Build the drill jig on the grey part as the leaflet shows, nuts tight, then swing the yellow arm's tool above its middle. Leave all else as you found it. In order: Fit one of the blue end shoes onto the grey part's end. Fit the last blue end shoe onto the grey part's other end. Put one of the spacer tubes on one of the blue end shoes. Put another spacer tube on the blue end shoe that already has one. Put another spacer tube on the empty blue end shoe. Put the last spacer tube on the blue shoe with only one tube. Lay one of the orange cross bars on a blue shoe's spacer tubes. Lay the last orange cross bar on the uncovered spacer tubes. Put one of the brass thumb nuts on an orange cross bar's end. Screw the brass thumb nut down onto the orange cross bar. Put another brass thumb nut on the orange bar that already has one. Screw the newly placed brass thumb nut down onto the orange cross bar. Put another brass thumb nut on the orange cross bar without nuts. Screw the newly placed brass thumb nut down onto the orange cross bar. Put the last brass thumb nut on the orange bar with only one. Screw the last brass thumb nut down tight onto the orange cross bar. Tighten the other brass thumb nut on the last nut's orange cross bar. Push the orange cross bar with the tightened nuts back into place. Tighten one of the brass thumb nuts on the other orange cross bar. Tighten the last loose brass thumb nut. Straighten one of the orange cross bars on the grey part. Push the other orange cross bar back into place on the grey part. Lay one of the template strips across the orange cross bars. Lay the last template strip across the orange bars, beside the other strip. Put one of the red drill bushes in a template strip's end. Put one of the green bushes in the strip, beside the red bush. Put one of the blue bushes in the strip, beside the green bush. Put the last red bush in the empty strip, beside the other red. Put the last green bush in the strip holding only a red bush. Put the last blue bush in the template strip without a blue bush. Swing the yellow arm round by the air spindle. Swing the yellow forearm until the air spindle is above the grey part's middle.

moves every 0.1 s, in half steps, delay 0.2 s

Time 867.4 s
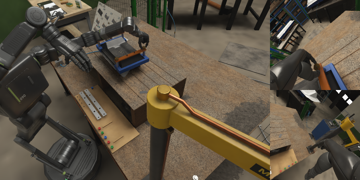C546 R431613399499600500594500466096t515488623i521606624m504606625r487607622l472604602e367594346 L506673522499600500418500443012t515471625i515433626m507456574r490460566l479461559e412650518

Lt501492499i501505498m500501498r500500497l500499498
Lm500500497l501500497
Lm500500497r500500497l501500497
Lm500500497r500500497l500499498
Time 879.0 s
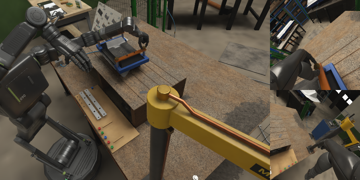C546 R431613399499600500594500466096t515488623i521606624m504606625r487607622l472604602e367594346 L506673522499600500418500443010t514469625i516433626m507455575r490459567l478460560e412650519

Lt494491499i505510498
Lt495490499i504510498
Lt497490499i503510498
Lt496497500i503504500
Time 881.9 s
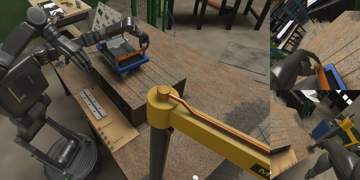C546 R431613399499600500594500466096t515488623i521606624m504606625r487607622l472604602e367593346 L506673522499600500418500443005t498466625i532437626m507455575r490459567l478460560e412651519

Lt514504500i488497500
Lt508499499i493502499
Lt503494499i498507499
Lt501491499i501509499
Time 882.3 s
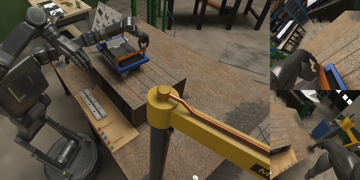C546 R432613399499600500594500466096t515488623i521606624m504606625r487607622l472604602e367594346 L506673522499600500418500443016t515474625i516430626m507455575r490459567l478460560e412651519

Lt499493499i501508499
Lt498494499
Lt497494499i503507499
Lt495493498i504507498
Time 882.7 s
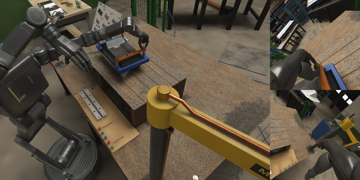C546 R432613399499600500594500466096t515488623i521606624m504606625r487607622l472604602e367594346 L506673522499600500418500443011t516470625i515433626m507455575r490459567l478460560e412651519

Lt494492498i506508498
Lt494491499i506509498
Lt494490499i505510498
Lt496490499i504510498
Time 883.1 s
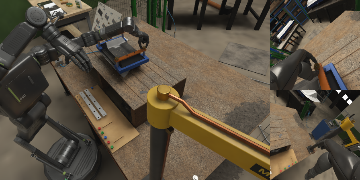C546 R432613399499600500594500466096t515488623i521606624m504606625r487607622l472604602e367594346 L506673522499600500418500443009t509468624i522434626m507455575r490459567l478460560e412651519

Lt498490499i502510498
Lt496498500i502504500
Lt495501500i503500500
Lt495503500i503499500
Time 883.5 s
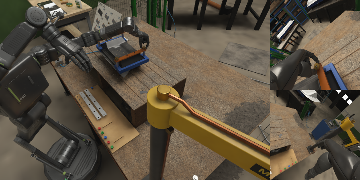C546 R432613399499600500594500466096t515488623i521606624m504606625r487607622l472604602e367593346 L506673522499600500418500443002t502464625i529438626m507455575r490459567l478460560e412651519

Lt500505500i500496500
Lt507507500i493493500
Lt514508500i487493500
Lt516506500i486495500
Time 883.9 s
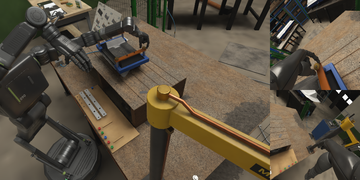C546 R431613399499600500594500466096t515488623i521606624m504606625r487607622l472604602e367593346 L506673522499600500418500443009t501468625i528434626m507455575r490459567l478460560e412651519

Lt511502499i491500499
Lt505496499i497505499
Lt501492499i500508499
Lt500491499i501508499
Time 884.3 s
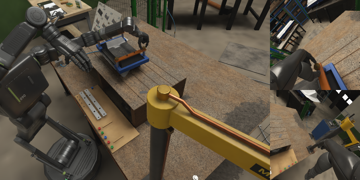C546 R432613399499600500594500466096t515488623i521606624m504606625r487607622l472604602e367594346 L506673522499600500418500443014t516472624i515432625m507455575r490459567l478460560e412651519

Lt498493499i501507499
Lt497494499i502507499
Lt496494499i504507499
Lt494493499i505508499
Lt494492498i506509498
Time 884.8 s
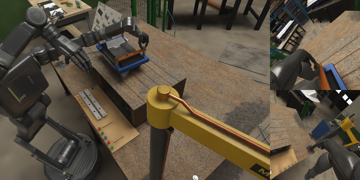C546 R431613399499600500594500466096t515488623i521606624m504606625r487607622l472604602e367594346 L506673522499600500418500443010t515469625i516433626m507455575r490459567l478460560e412651519

Lt494491498i505510498
Lt495490499i504510498
Lt496490499i502510498
Lt499491499i501510498
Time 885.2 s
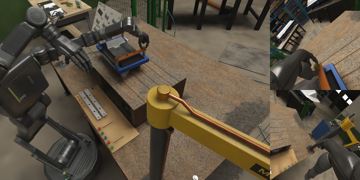C546 R432613399499600500594500466096t515488623i521606624m504606625r487607622l472604602e367594346 L506673522499600500418500443007t506467624i524436626m507455575r490459567l478460560e412651519

Lt496500500i503502500
Lt495503500i504499500
Lt497504500i502497500
Lt503507500i496494500
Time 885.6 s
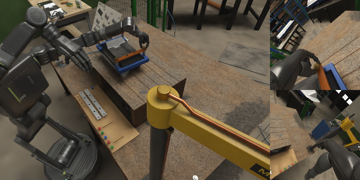C546 R432613399499600500594500466096t515488623i521606624m504606625r487607622l472604602e367593346 L506673522499600500418500443002t500464625i530439626m507455575r490459567l478460560e412651519

Lt512508500i489492500
Lt516507500i485494500
Lt513503500i489498500
Lt507498499i495503499
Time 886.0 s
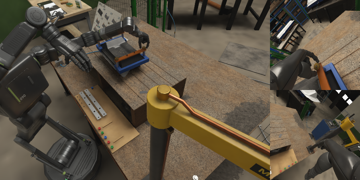C546 R431613399499600500594500466096t515488623i521606624m504606625r487607622l472604602e367593346 L506673522499600500418500443014t507472625i523431626m507455575r490459567l478460560e412651519

Lt502493499i499507499
Lt500491499i500509499
Lt499493499i501508499
Lt498494499
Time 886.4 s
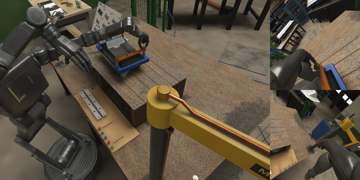C546 R432613399499600500594500466096t515488623i521606624m504606625r487607622l472604602e367594346 L506673522499600500418500443011t516470624i515433626m507455575r490459567l478460560e412651519

Lt497494498i503507498
Lt495493498i504508498
Lt494492498i506508498
Lt493491499i506509498
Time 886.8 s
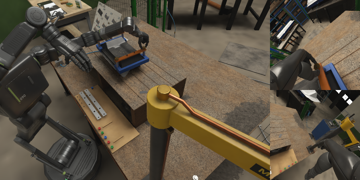C546 R432613399499600500594500466096t515488623i521606624m504606625r487607622l472604602e367594346 L506673522499600500418500443010t513470624i517434626m507455575r490459567l478460560e412651519

Lt494490499i505510498
Lt496490499i503510498
Lt498491499i501510498
Lt496499500i503503500
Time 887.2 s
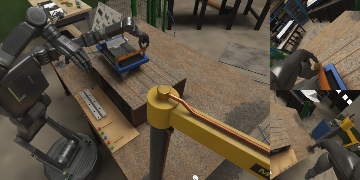C546 R432613399499600500594500466096t515488623i521606624m504606625r487607622l472604602e367593346 L506673522499600500418500443004t504465624i526437626m507455575r490459567l478460560e412651519

Lt495502500i504500500
Lt496503500i504499500
Lt501505500i499496500
Lt509508500i492493500
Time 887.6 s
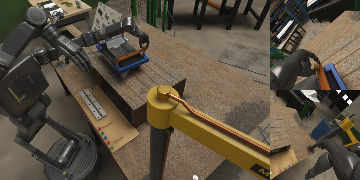C546 R431613399499600500594500466096t515488623i521606624m504606625r487607622l472604602e367593346 L506673522499600500418500443004t498466624i531438626m507455575r490459567l478460560e412651519

Lt515508500i486493500
Lt515506500i486495500
Lt509500500i492501500
Lt504494499i498506499
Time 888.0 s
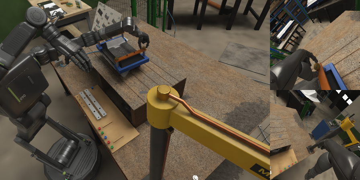C546 R432613399499600500594500466096t515488623i521606624m504606625r487607622l472604602e367593346 L506673522499600500418500443017t513474625i518430626m507455575r490459567l478460560e412651519

Lt501491499i501509499
Lt499492499i501508499
hold
Lt498494499
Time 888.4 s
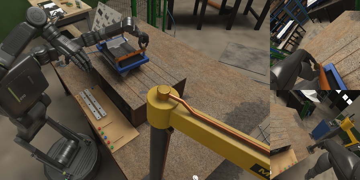C546 R432613399499600500594500466096t515488623i521606624m504606625r487607622l472604602e367594346 L506673522499600500418500443010t516470625i515433626m507455575r490459567l478460560e412651519

hold
Lt497494498i502507498
Li503507498
Lt497494498
Lt497493499i503507499
Lt497493499
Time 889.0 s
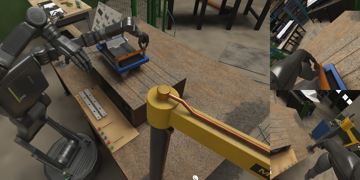C546 R432613399499600500594500466096t515488623i521606624m504606625r487607622l472604602e367594346 L506673522499600500418500443010t513470624i518434626m507455575r490459567l478460560e412651519

Lt497500500i501501500
Lt498503500i501498500
Lt498505500i501496499
Lt500504500
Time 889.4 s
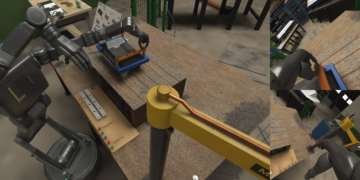C546 R431613399499600500594500466096t515488623i521606624m504606625r487607622l472604602e367593346 L506673522499600500418500443012t510470625i520433626m507455575r490459567l478460560e412651519

Lt503503500i498498500
Lt505501500i495499500
Lt506501500i494499500
Lt504499500i496501500
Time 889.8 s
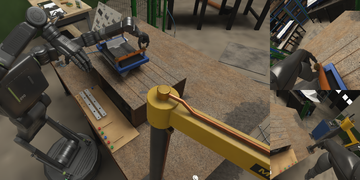C546 R431613399499600500594500466096t515488623i521606624m504606625r487607622l472604602e367594346 L506673522499600500418500443017t512474625i518429626m507455575r490459567l478460560e412651519

Lt502495499i499505500
Lt501492499i501509499
Lt500491499i501509499
Lt498493499i501508499
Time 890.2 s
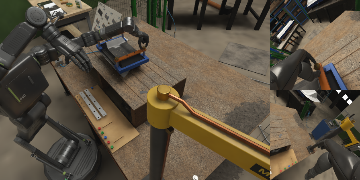C546 R432613399499600500594500466096t515488623i521606624m504606625r487607622l472604602e367594346 L506673522499600500418500443012t516471624i515432626m507455575r490459567l478460560e412651519

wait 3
Li502507498
Lt499494498
hold
hold
Lt499494499i502507499
Lt499501500i501499500
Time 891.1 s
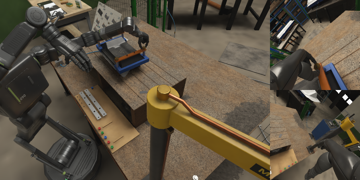C546 R432613399499600500594500466096t515488623i521606624m504606625r487607622l472604602e367594346 L506673522499600500418500443011t514470624i516433626m507455575r490459567l478460560e412651519

Lt499504500i501496500
Lt500504500
Lt501503500i499498500
Lt502502500i498499500
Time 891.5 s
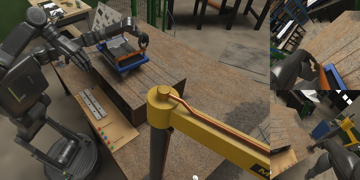C546 R431613399499600500594500466096t515488623i521606624m504606625r487607622l472604602e367594346 L506673522499600500418500443016t513473624i517430626m507455575r490459567l478460560e412651519

Lt503501500i498500500
Lt503499500i499501500
Lt502497500i500503500
Lt500493499i500507499
Lt500491499i501509499
Lt498492499i501508499
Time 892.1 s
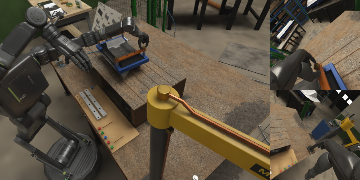C546 R432613399499600500594500466096t515488623i521606624m504606625r487607622l472604602e367594346 L506673522499600500418500443015t517473624i515431626m507455575r490459567l478460560e412651519

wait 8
Lt501494499
Lt500498499i500502499
Lt500503500i500498500
Lt500504500i500496500
hold
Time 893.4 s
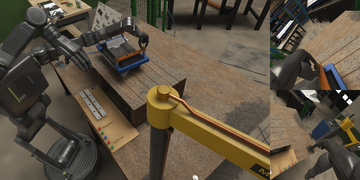C546 R432613399499600500594500466096t515488623i521606624m504606625r487607622l472604602e367594346 L506673522499600500418500443012t515471625i515432626m507455575r490459567l478460560e412651519

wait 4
Lt500502500i500501499m500501500r500500499
Ll501501499
Lt500496500i500505500m499501500
Lt500494500i500505500
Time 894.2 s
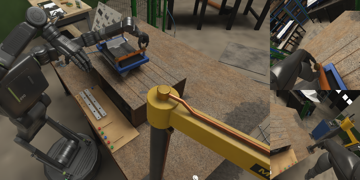C546 R432613399499600500594500466096t515488623i521606624m504606625r487607622l472604602e367594346 L506673522499600500418500443018t515475625i515430625m507456575r490459567l478460560e412651519

Lt500494500i500505500
Lt500495500i500501500
Lt501497499i501505499m500500499r500500499
Lt501496498i501507498m500500497r500500497l500500498
Lt501495498i501509498
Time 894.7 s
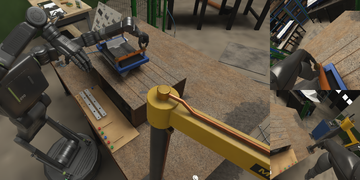C546 R431613399499600500594500466096t515488623i521606624m504606625r487607622l472604602e367594346 L506673522499600500418500443011t515470625i515432626m506456574r490460566l479461559e412651519

Lt500494499m500500497r500500497l500500497
Lm500500497r500500497
Lm500500497l500499498
Lr500499498
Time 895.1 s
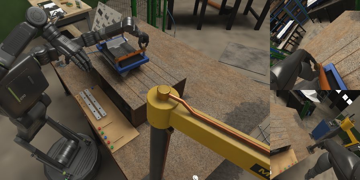C546 R432613399499600500594500466096t515488623i521606624m504606625r487607622l472604602e367594346 L506673522499600500418500443011t515471625i515434626m506456570r490460562l479461556e412651519

Lm500500498
Lt501494498r500499499l501500499
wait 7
Lt500498499i500502499m500500501r500500501l500500501
Lt500504500i500496500m500500502r500500502l500500502
Lt500505500i500495500m500500503r500500503
Lt501504500m500500503r500500503l501500502
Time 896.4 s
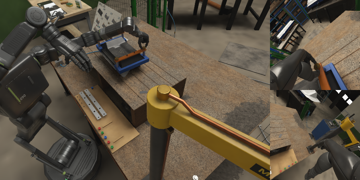C546 R432613399499600500594500466096t515488623i521606624m504606625r487607622l472604602e367594346 L506673522499600500418500443013t515472624i515432626m506456568r490459561l479460555e412651519

Li499499500m500500503
Lt502500500r500500502l500500502
Lt501499500i499501500m500500502
Lt501496500i500504500
Lt500493499i501508499r500500501l501500501
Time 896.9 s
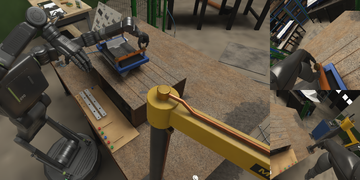C546 R432613399499600500594500466096t515488623i521606624m504606625r487607622l472604602e367594346 L506673522499600500418500443018t516475624i514428626m506457572r490459565l479460558e412651519

Lt500491499i501510499m500499501
Lt498493499i501508499r500500501
hold
Lt497493499i503507499m500500501
Lt495493499i505508499r500500501l500500501
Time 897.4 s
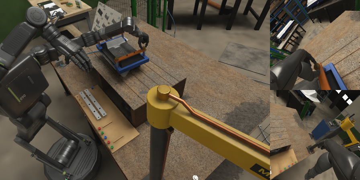C546 R431613399499600500594500466096t515488623i521606624m504606625r487607622l472604602e367594346 L506673522499600500418500443011t515470624i515433626m506456574r490459566l479460559e412651519

Lt494492499i506508498
Lt494491499i506509498
L497498497t495491499i505510498
Lt497491499i504511498
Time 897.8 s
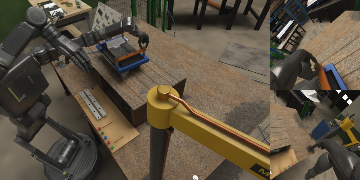C546 R432613399499600500594500466096t515488623i521606624m504606625r487607622l472604602e367594346 L506673522499600500418500443008t507468624i522434626m506456574r490459567l479460560e412651519

Lt499491499
Lt497499500i503503500
Lt496502500i504500500
Lt496504500i504499499
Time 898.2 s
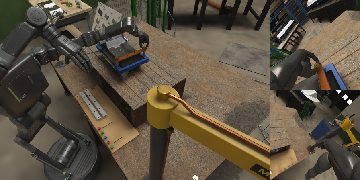C546 R432613399499600500594500466096t515488623i521606624m504606625r487607622l472604602e367594346 L506673522499600500418500443001t501463624i529438626m506456574r490459567l479460560e412651519

Lt500506500i499496499
Lt508508500i492493500
Lt515508500i486492500
Lt516506500i486495500
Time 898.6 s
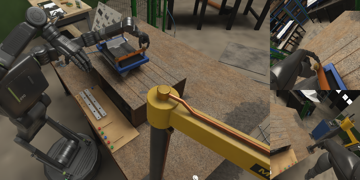C546 R431613399499600500594500466096t515488623i521606624m504606625r487607622l472604602e367594346 L506673521499600500418500443009t501469624i529433626m506456574r490459567l479460560e412651519

Lt510501500i491500500
Lt504496500i497505500
Lt501492499i500509499
Lt499492499i501509499
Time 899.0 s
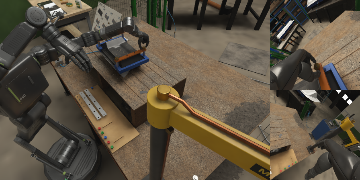C546 R432613399499600500594500466096t515488623i521606624m504606625r487607622l472604602e367594346 L506673522499600500418500443014t516473624i515431626m506456574r490459567l479460560e412651519

Lt498493499
Lt497493499i502507499
Lt496493498i504507498
Lt494492498i505508498
Lt494491498i506509498
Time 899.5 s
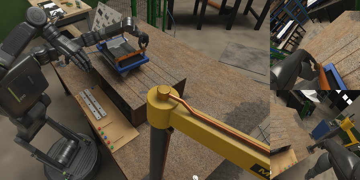C546 R431613399499600500594500466096t515488623i521606624m504606625r487607622l472604602e367594346 L506673522499600500418500443011t514471625i516433626m506456574r490459567l479460560e412651519

Lt494490499i505509499
Lt495489499i504510498
Lt497490499i502510498
Lt496497500i503504500
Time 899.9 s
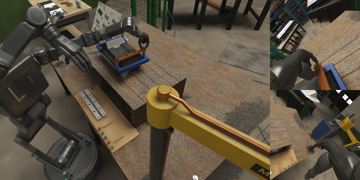C546 R432613399499600500594500466096t515488623i521606624m504606625r487607622l472604602e367593346 L506673522499600500418500443006t506467624i525436626m506456574r490459567l479460560e412651519

Lt496500500i504501500
Lt495502500i505499500
Lt498504500i502497500
Lt505507500i495493500
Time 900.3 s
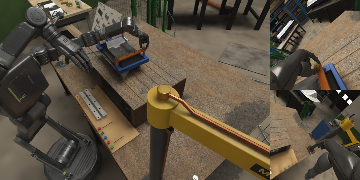C546 R432613399499600500594500466096t515488623i521606624m504606625r487607622l472604602e367593346 L506673522499600500418500443003t500465625i530438626m506456574r490459567l479460560e412651519

Lt512508500i487492500
Lt516507499i484494499
Lt513503499i489498499
Lt506498499i495503499
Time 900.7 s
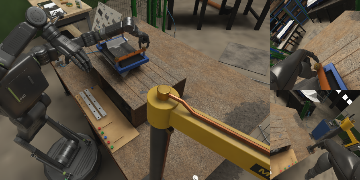C546 R431613399499600500594500466096t515488623i521606624m504606625r487607622l472604602e367593346 L506673522499600500418500443014t507472625i522430626m506456574r490459567l479460560e412651519

Lt502493499i500507499
Lt501491499i501509499
Lt499493499
Lt497494499i501506499
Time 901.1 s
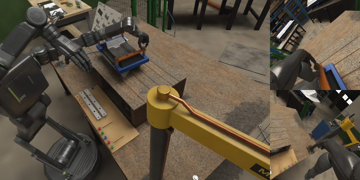C546 R432613399499600500594500466096t515488623i521606624m504606625r487607622l472604602e367594346 L506673522499600500418500443011t516471624i515433625m506456574r490459567l479460560e412651519

Lt496494499i503506499
Lt495493499i505507499
Lt494492499i506508499
Lt494491499i506509499
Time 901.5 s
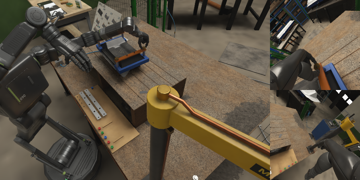C546 R432613399499600500594500466096t515488623i521606624m504606625r487607622l472604602e367594346 L506673522499600500418500443010t513470624i518434626m506456574r490459567l479460560e412651519

Lt495490499i505509498
Lt496490499i503510498
Lt498491499
Lt496499500i503502500
